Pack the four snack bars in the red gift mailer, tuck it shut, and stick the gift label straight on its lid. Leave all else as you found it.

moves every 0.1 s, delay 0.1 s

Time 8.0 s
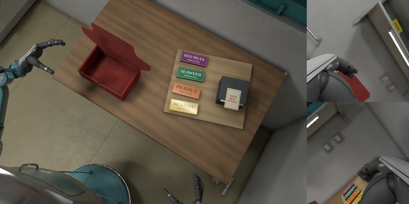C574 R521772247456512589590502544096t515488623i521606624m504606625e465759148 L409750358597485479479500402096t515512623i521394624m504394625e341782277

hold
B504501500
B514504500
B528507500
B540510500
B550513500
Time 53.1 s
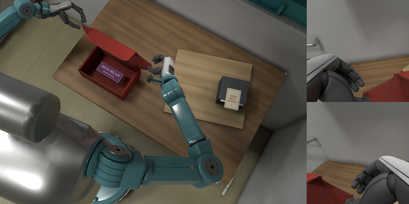C574 R495784365439570537552500585017t515532625i521564625m504563625e537746258 L421784410560571463448500415019t516471624i521437625m504437625e326753359

R490512506t500505500i500495500m500495500 L510512493t500497500i500505500m500505500
R494507503t500505500i500495500m500495500 L506507496t500497500i500505500m500505500
Rt500505500i500495500m500495500 Lt499497500i500506500m500505500
Rt500505500i500495500m500494500 Lt499496500i500506500m500505500
Rt500505500i500495500m500494500 Li500506500m500505500
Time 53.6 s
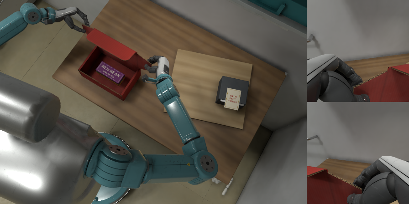C574 R492788367439570537552500585003t515538625i521556626m504556626e535750260 L424788409560571463448500415007t515466624i521444626m504444625e327755358

Rt500505500i500495500m500494500 Lt500496500i500505500m500505500
R500500500500501500500t500507498i500496499m500498499 L500500500500499500500t500496500m500504500
R499500499500506500500t502519492i499490495m500495496 L499500499500494500500t500496500
R498501498500513500500t503530485i498483491m501491494e491514496 L498501497500488501500t501494498i500506497m500502498
R497501497500518500500t504532483i498481490m501489493 L498501495500482500500t502483493i499514494m500506496
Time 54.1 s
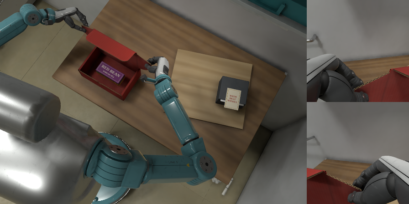C574 R492788366443570542560500580000t515541624i522553625m504554626e533753259 L424788408563571469456500410000t515463625i521449626m504448626e325755357

R497500497500521500500m501487494 L498501495500479500500t503472487i498520490m501510494
R496499496500523500500m500487493 L498500494500478500500t504470485i497520490m501511494
R495499495500523499500m500486493 L499500492500477500500i497520490m501512494
R493500494500523499500t505530485m500485492 L498500491500477500500
R492500493500523500500 L498500490500477500500
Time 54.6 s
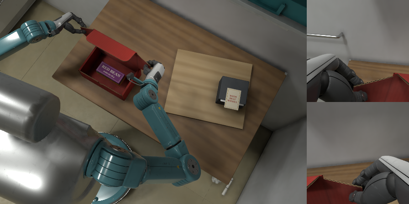C574 R490788364465571561587500550000t514542624i522552625m504556626e520768259 L423788406570571496494500400000t514461623i521450625m508447626e325765346

R490500492500523500500e467526512 L498500489500477500500m497513493
R489501492500522500500 L498500487500477500500
R487501493500522500500 L499500486500478500500t506472486m496515491
R485501493500522500500 L501500484500479500500
R482501495499518500500t508530485m503483491 L503500482500483500500
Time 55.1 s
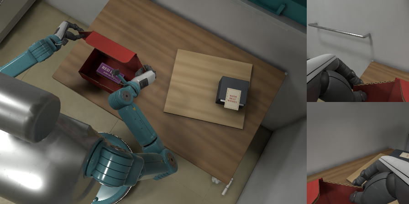C574 R486788361492570571599499511000t513542624i522552624m502556626e500780266 L421788400566571524534500406000t513460623i521451625m506446626e336778333

R480501496499512500500 L505500481500487500500e520512484
R479501499 L508501481t508473487
R479501501t506524490i498486494m504488494e487502509 L512501482t506479491i498515493m499511494
R480501504500497501500t501509497i499494498m501498499e492501508 L513501484500503500500t501492498i499506498m500503499
R481501505500495501500t497500499i499499499m499504501e494501506 L514501485500505500500t498500500i499501500m501498501
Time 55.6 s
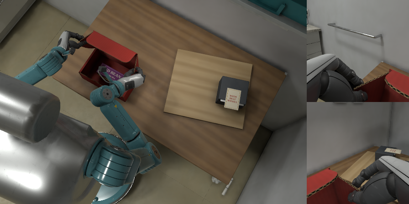C574 R477788360500570571600500500000t518540625i524555626m504551624e490783271 L424788392563571532545500411000t516462624i524448626m504450624e343782327

R483501504500493500500t496500499i499499499m498506502 L512501487499507500500t497500499i498501499m501495501
R485502504499491500500t496499499i499498498m498506501 L510501489499508500500t497500499i499501499m501495501
R487502505499489500500t497500499i500497498m499504500 L510502491499510500500t498500499i500500499m500495501
R487502506499487500500t498497499i499499498m499506500 L511502492500512500500t498503499i499497498m500493500
R487502509500485500500t498492499i499503498m501509500 L512501494500514501500t498509499i500487498m500489500
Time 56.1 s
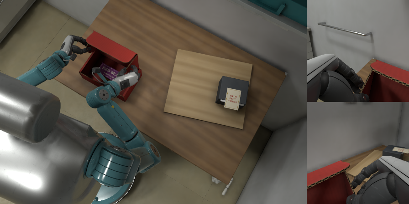C574 R470787361491570571599500513014t515533625i523566627m501559625e491783271 L429787386567570524533500406012t515468624i521440627m506443626e341781327

R488502511500484500500t498486498i499507497m501513500 L514502495499515501500t499516499i500484496m499485499
R492501510500486500500t500483499i499516498m502516500 L514502497499514500500t499522499i500481496m499483500
R496500506499489501500t501488500i498517499m502512500 L509501499499511500500t501513500i500484496
R503501497495492501500i497514499m502507500e516494499 L496501501497508504500t501503501i500490498
R511502488491493501500i498508500 L484501504495507507500
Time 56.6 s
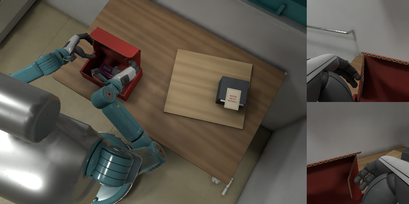C574 R467788364476572565594501534048t515517624i520582624m503577626e497781271 L433788385568573508513499401053t514487624i521415622m505423626e337778333

R518502483488491501500 L476502508494509510500i500501502e477479524
R522502481487488502500i500500501 L473503512493512512500t500498500i500503502
R527501483487484502500i500498501 L473502518493516511500i500507503
R530501487490482502500i501495501 L475501521493519508500i500507502
R533500494496479501500i502493501 L480500526496521503500
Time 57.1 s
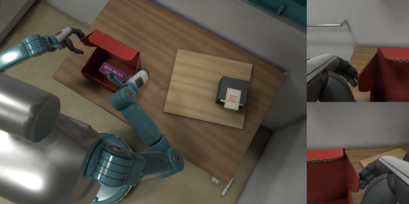C574 R479789354461583541583512554050t515516624i520584625m504578626e515772263 L419790391553583484489487401048t515484624i521419625m505422626e325765346

R534500500501478501500i502493501 L485499531499522498500i500503501
R530499507506479501500 L493498531502521493500
R525499513511480501500i500498500e525470483 L500498528504519490500
R520499514512483500500 L504499523505516490500
R515499512510487500500 L505498518505513491500
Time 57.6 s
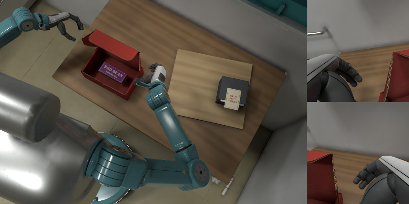C574 R493789358447578533557504582046t515516624i521577625m504578626e531756253 L416789405553578468454495412046t515483624i521422626m505422626e322757353

R508499507506493500500 L503499510503508494500
hold
R500500500
hold
hold
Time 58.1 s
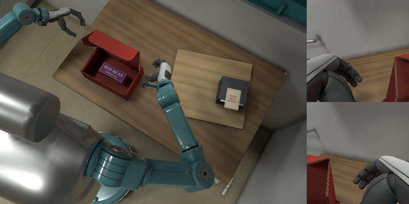C574 R495788360445577534552500585046t515516624i521577625m504578626e532754253 L416788408555577466447500415046t515483624i521422626m505422626e324757354

hold
R497500505504497500500 L508499497502501497500
R493499511508494500500 L516498494504503493500
R491498515510491500500 L522498491505505491500
R488498515510489500500 L523498490505506491500
R485498513507488500500 L522499486503509495500
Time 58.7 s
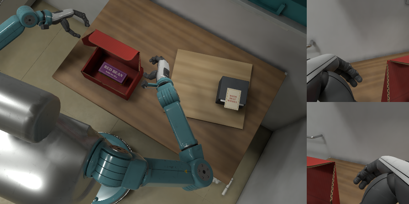C574 R492787364442573536543490590046t515516624i521577625m504578626e532755256 L424787405560573467443510418046t515483624i521422626m505422626e328761353

R483499511502488499500 L519499484502512499500
R482499511500488499500 L519499485501513501500
R482500512499489499500t501502500i500497500m500497500 L520500488501511501500t501498500i500504500m500503500
R486500511t501504500i500495500m500494500 L518500492500506500500t501495500i500506500m500506500
R490500509 L513501496500501500500i500506500
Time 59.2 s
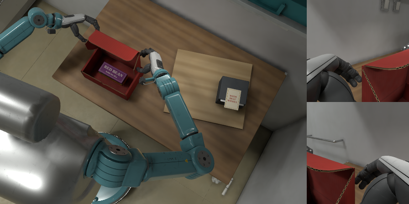C574 R482787370436573526523487596045t515516624i521576625m504576626e532753267 L434787398554573458429513431045t514484624i521424626m505424626e336762356

R492500506500503500500t501505500i500495500m500494500 L510500497500497500500i500506500m500506500
R494500505501505500500i500501500m500494500 L508501497500495499500t501495500i501501500m500506500
R495501505501506501500t500504500m500494500 L507501498499494499500m500506500
R496501505501506501500t501500500m500494500 L506501499499493499500t501500500m500506500
R497501504500507501500t501500500i500499500m500499500 L505501499500493499500m500506500
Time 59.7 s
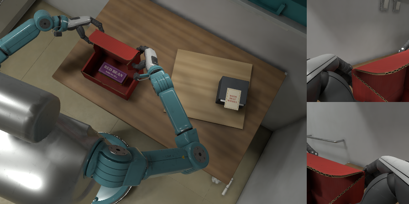C574 R479787374437572530530486594036t515520624i521574625m504567626e528759268 L439787397557572461434513426034t514480625i521428626m505433626e337764355

R498501503500507501500t501507499i500495499m500498499 L504501499500493499500m500506500
R498502503501507501500i500494499 L504501499500493499500m500506500
R498502503501507501500 L504501500499493499500t501491499i499506499m500502499
R499501503501506501500t501506499i500497500m500498499 L504502500499494499500m500500499
R499501502500505500500m500497499 L503502500500495499500t501489499i500507499m500501499
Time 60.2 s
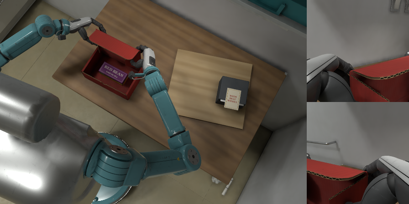C574 R478788376440570538541486590028t515524624i521569624m504565625e522765267 L441788397563571468443514419030t514480624i521431625m505439626e337766352

R499501502500505500500i500498500 L502501500500495500500t501491499i500505499m500503499
R499501502500505500500t500505499i500497499m501496499e494505500 L502501500500495500500t500492498i500505499m500505498
R499501502500504501500t500506499i500496499m501496499e496504500 L502501501500496499500t500491498i500506499m500506498
Rt500507499 Lt500491498i500506499m500506498
R499501501500501500500t500508499i500496500m500496499 L501501500499499500500t501491499i500505499m500506499
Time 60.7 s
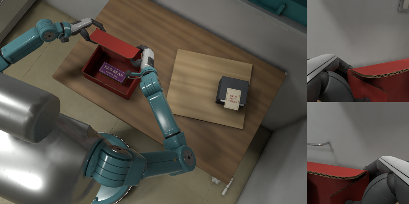C574 R478788377443570543548486586023t515526623i521566624m504563624e519768267 L442788397566570473450514415018t515472623i521438624m504441624e338768350

Rt500508499m500496499 Lt501490498i500505499m500505499
Rt501509498i500495499m500495499 Lt501490497i500506498m500506498
Rt501510498i500495499m500494499 Lt501489497i499507498m500507498
Rt501510498i500494499m500494499 Lt500490497i499507498m500507498
Rt501510498i500494499m500494499 L500500500t500490497i499507498m500506498
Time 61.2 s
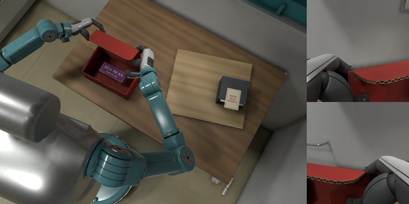C574 R478788377443570543549486586012t516533623i521561624m504559624e519768267 L442788397566570473451514414006t516465622i521443623m504446624e338768350

Rt500511497i499494498m500494498 Lt500490497i500507498m500506498
Rt500511496i499494498m500494498 Lt500489497m500506498
Rt500511496i499493498m500493498 Lt500487496i500507498m501506498
Rt501510497i500493498 Lt501485495i500508497m501507497
Rt501511497i500492498m501493498 Lt501484494i499509497m501508497
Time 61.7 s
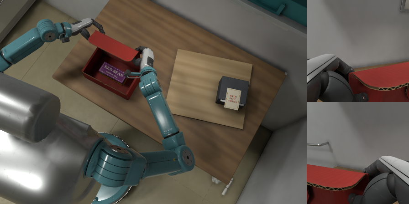C574 R478788377443570543549486586002t516538622i521556623m504554624e519768267 L442788397566570473450514414001t515464623i521447623m505449624e338768350

Rt501513495i500491497m501492497 Lt501482494
Rt501511497i500493498m500494498 Lt500486495i499507497m500506497
R501500500t500504499i500498499m500498499 L499501500t500495499i501502499m500502499
R502500499t500499500i500501500m499501500 L498501500t500501500i501499500m500499500
R504501498i500502500m500502500 L494500501t500501500i501498500m500498500
R508501495t500498499i500502499m500502499 L488499503t500502499m500498499
R515500490t499498499i500503499m500503499 L480496507t500502499i500498499m500498499e482490502
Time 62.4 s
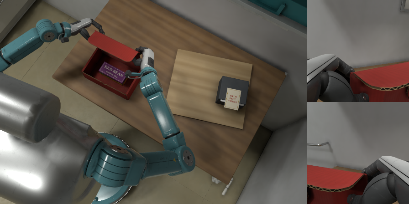C574 R479788376443570543549486586007t516535623i521558624m504556625e520767266 L440788397566570473450514414007t516467623i521444624m505446625e336768350

R521500486t499495500i500507501m500507500 L473492511t500505500i500495500m500494499e478486504
R521502483502501500500t499486501i500515502m500515500 L475483510501499503500t500513501i500485501m500487500e480485506
R516506481503502499500i500514502m500515501 L482474507502499506500t500515501i500481501m500483500
R505514481506505498500t500490501i500508501 L491460502503499511500t500510501i500487501m500485501
R494521481509507498500i500503501 L499450498504498515500
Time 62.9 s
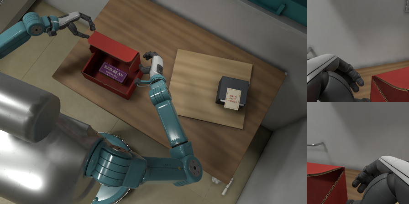C574 R488790368445569547551483584035t515522624i521572625m504572625e523765253 L429779402562575475451512414036t515480624i521427625m505431624e328759354

R487526480511508497500 L508451493504497517500
R485526481512509496500 L517460489504497517500
R487523483510508497500 L530476482504498517500
R490518487507506498500 L541490477503499517500
R495511493504504499500 L545500476502500513500
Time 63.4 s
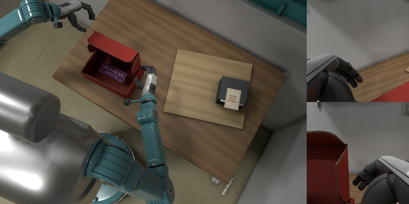C574 R482802359456561566560465572039t515520624i521574626m504574625e495779237 L437760396537591484452504412043t515482624i521425625m505425625e347750369

L541505478502500508500
L532507482501500504500
L523507487
L512504493
hold
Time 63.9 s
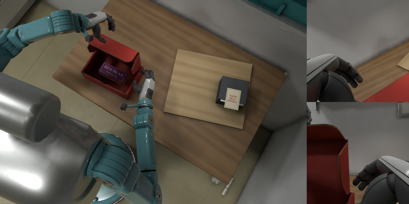C574 R481804358458560569562463569039t515520624i521574626m504574625e492780236 L455763386527595485452500412043t515482624i521425625m505425625e364750369

L500501500
hold
hold
hold
R498504501 L499508498
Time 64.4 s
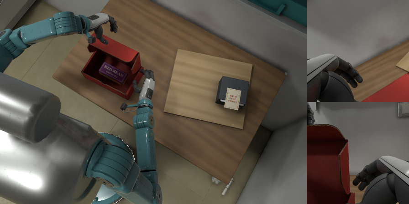C574 R481804358458560569562463569039t515520624i521574626m504574625e492780236 L455763386527595485452500412043t515482624i521425625m505425625e364751369

R497507501 L498517497501500500500
R496509502 L497523496501500501500
R497508501 L497526494502500501500
R498505501 L496524491503500501500
Rt500499501 L494522487504500502500e491509493
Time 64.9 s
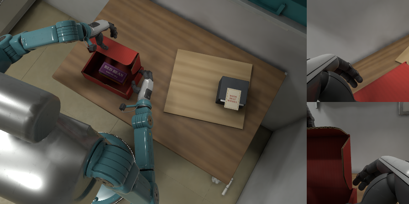C574 R480807359458559569562463569038t516521624i521574626m504574625e490781237 L453774383526596488452502412042t515482624i521425625m505425625e360756366

L493521485507500503500e492508494
L492519483509500503500
L491518480511499503500t499500500
Rt498497500 L490518478514498503500m499500500
L489520477516498503500
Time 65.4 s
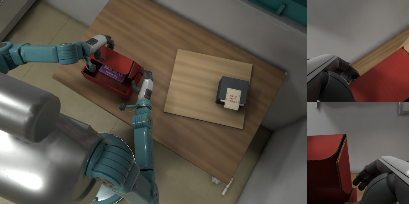C574 R480807359458560569562463569038t516521625i521574626m504574625e490781237 L449784374521598506453516413043t516482624i521424625m504424625e357762361

Rt497496500 L489521478517498501500
L490523481517498500500
L491524483517498498500
Rt497496500 L492526484516498497500e492513484
L492530484513499497500t500496500i499506500m500505500
